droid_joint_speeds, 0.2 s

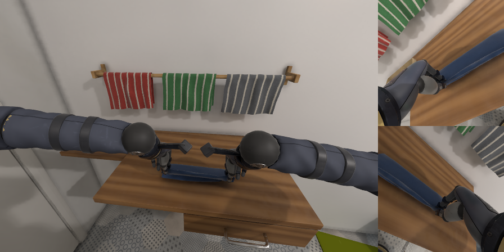R joints 94 39 -81 124 62 -94 83, 486 -97 858, 0 1 -100, 100 -1 0, 0, tips 15 38 125, 22 49 125, 7 47 126, -13 47 122, -28 49 109. L joints 122 41 -113 123 -108 69 -96, 497 121 860, 0 0 -100, -100 5 0, 0, tips 15 -41 125, 22 -51 126, 4 -49 125, -12 -47 122, -28 -49 109. Torso joints 487. Base. Head 5 28. Camera 141 8 1227, 88 8 -47, 9 -100 0

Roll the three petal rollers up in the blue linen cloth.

[-0.08, 0.03, -0.04, 0.12, -0.09, 0.00, 0.09, 1.00, 0.000, 0.000, 0.000, 0.000, 0.000, 0.000, 0.000, 0.000, 0.000, 0.000, 0.000, 0.000, 0.000, 0.000, 0.000, -0.07, 0.02, -0.04, 0.12, -0.14, 0.00, 0.13, 1.00, 0.000, 0.000, 0.000, 0.000, 0.000, 0.000, 0.000, 0.000, 0.000, 0.000, 0.000, 0.000, 0.000, 0.000, 0.000, 0.000, 0.000, 0.000, 0.00, 0.00, 0.00]
